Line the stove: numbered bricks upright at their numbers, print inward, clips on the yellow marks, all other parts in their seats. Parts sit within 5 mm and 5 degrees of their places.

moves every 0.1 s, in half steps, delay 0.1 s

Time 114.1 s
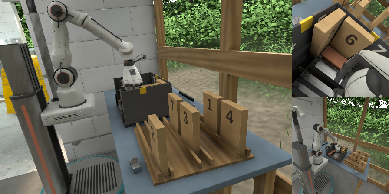C519 R476592524491595531526532409008t522552676i533582678m507580677r486561580l469560572e388456521

hold
hold
hold
hold
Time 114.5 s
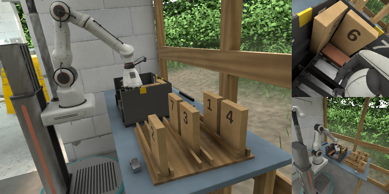C519 R476593524491594531525533409008t522552676i533582678m507580677r486561580l469560572e388456521

hold
R500496498
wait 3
R498496500497496491500
R498498500496492487500
R498506502497494491500
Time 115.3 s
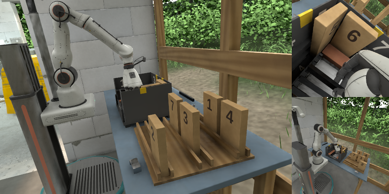C519 R476593524494595530529530409008t522552676i533582678m507580677r486561580l469560572e386456520

R500516500
R500516500
R498512498
R499504494t502532487m500484492
